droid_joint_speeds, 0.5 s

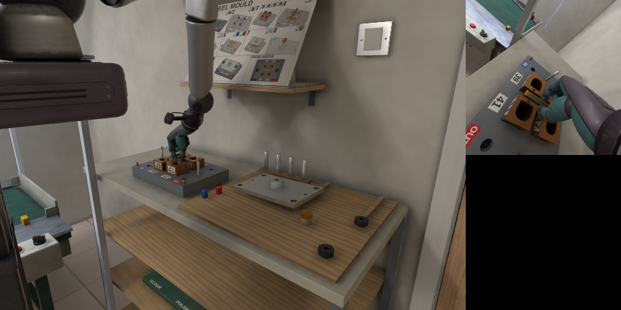R joints -13 72 19 91 -118 -21 37, 426 324 70, 4 1 -100, -19 98 1, 0, tips 15 38 124, 15 62 125, 7 45 62, -10 43 56, -22 42 50. Torso joints 874. Base. Camera -9 -557 380, 58 76 -29, 80 -60 -1

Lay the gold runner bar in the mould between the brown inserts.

[-0.01, 0.01, 0.00, -0.01, 0.00, 0.00, 0.01, 0.91, -0.003, -0.048, 0.015, -0.006, 0.048, 0.015, 0.000, 0.000, 0.000, 0.000, 0.000, 0.000, 0.000, 0.000, 0.000, 0.000, 0.000, 0.000, 0.000]
